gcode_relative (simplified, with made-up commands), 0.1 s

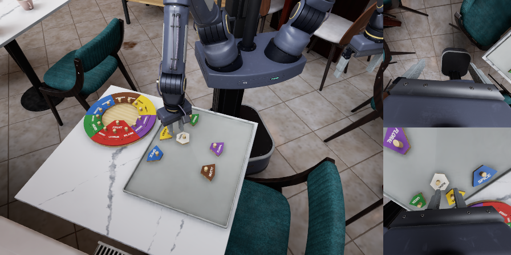R 361 -417 814, 0 0 -100, 34 -94 0, 32. L 418 171 1025, 0 0 -100, 0 -100 0, 110. Base. Camera 944 -489 1532, -62 14 -77, 22 98 0

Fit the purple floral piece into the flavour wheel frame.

T1 G91 G1 X11.2 Y20.5 Z0.7 A0.5 B-0.1 C-0.7 S32.0
